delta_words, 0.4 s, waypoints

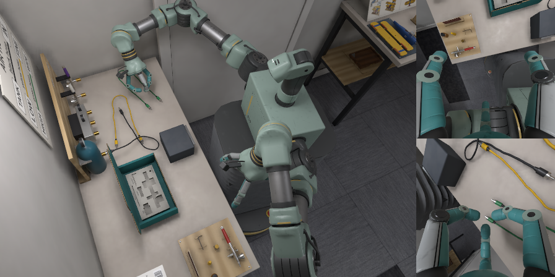R -212 1062 792, 32 83 -46, -46 56 69, 23, tips 0 -19 133, 17 10 133, -17 10 132. L 152 834 307, -16 99 -5, -66 -7 75, 142, tips 0 82 147, 71 -41 147, -71 -41 147. Base. Camera 1166, 5 88 47, 100 -6 0

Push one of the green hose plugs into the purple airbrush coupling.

R left 24 down 51 away 15 ccw 10 tipleft 1 open 1t500500500i501501499m500500500 L right 0 tipaway 0 B500500500
